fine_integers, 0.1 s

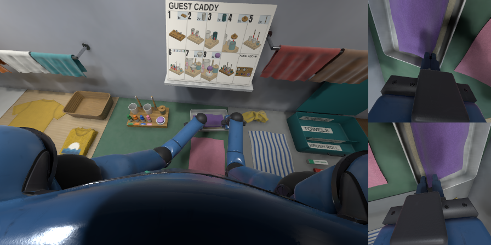R 544 -272 55, 29 3 -96, 95 8 29, 16. L 527 -63 54, 30 3 -95, -95 -7 -30, 4. Base. Camera 95 4 901, 47 3 -88, 7 -100 0
54419,-27243,5528,19870,21518,3183,1639,52713,-6287,5446,-21280,19731,-2929,412,0,0,0

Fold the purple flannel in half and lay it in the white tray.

54464,-27233,5503,19873,21529,3155,1637,52709,-6285,5445,-21307,19749,-2879,1613,-4,-11,-1
